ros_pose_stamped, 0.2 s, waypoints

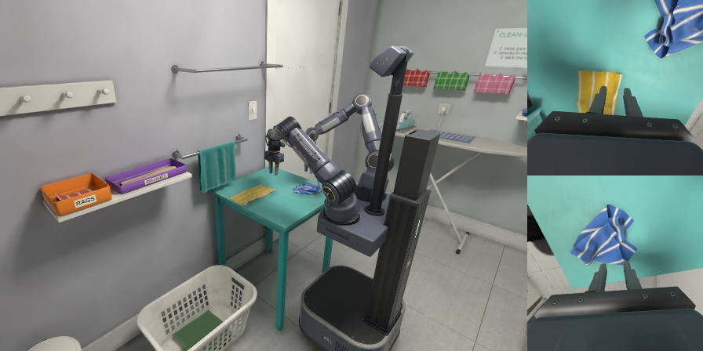R 450 -149 116, 0 0 -100, 99 -11 0, 30. L 575 27 121, 0 0 -100, -100 -3 0, 31. Base. Camera -467 1231 796, 62 -67 -40, -73 -68 1
right_pose: {position: {x: 0.4502, y: -0.1491, z: 0.1160}, orientation: {x: -0.744, y: -0.668, z: -0.003, w: 0.000}}
right_gripper: {position: 0.0303}
left_pose: {position: {x: 0.5747, y: 0.0270, z: 0.1214}, orientation: {x: 0.716, y: -0.698, z: -0.001, w: 0.002}}
left_gripper: {position: 0.0307}
base: {forward: 0.0000, left: 0.0000, turn_left: 0.000}

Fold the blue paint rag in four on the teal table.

right_pose: {position: {x: 0.4595, y: -0.1527, z: 0.1145}, orientation: {x: -0.689, y: -0.725, z: 0.001, w: -0.001}}
left_pose: {position: {x: 0.5745, y: 0.0271, z: 0.1217}, orientation: {x: 0.716, y: -0.698, z: -0.001, w: 0.002}}
base: {forward: 0.0000, left: 0.0002, turn_left: 0.000}
